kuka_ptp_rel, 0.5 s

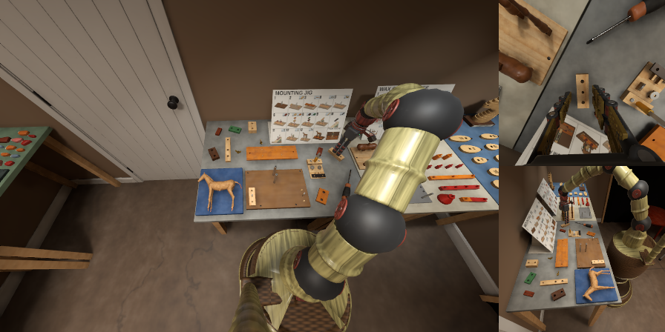R joints 29 27 22 80 0 51 -65, 602 -318 62, 1 0 -100, -59 81 -1, 46. Torso joints 172. Base. Head 0 58. Camera 47 187 799, 52 0 -85, 0 -100 0

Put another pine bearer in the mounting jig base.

PTP_REL {A1 -0.34, A2 1.60, A3 1.21, A4 -0.07, A5 0.04, A6 -2.64, A7 0.81}
